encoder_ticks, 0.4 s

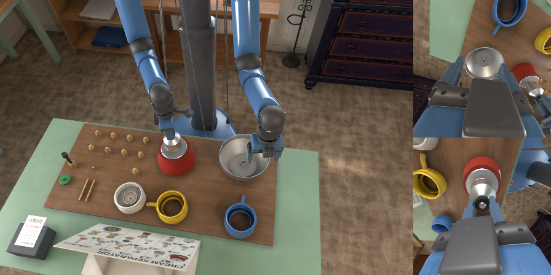R joints -30 12 94 0 -105 105, 449 -1 226, 1 0 -100, -96 -27 -1, 33. L joints 18 23 89 0 -112 -3, 542 360 290, 0 0 -100, 24 -97 0, 83. Torso joints 844. Base. Camera 1066 293 1197, -53 -13 -84, -18 98 -4
1704,2180,3117,2048,852,3241,33,2247,2308,3064,2050,773,2009,83,844,0,0,2048

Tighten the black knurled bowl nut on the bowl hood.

1704,2181,3116,2050,848,3468,0,2248,2307,3065,2051,773,2008,83,844,0,0,2048
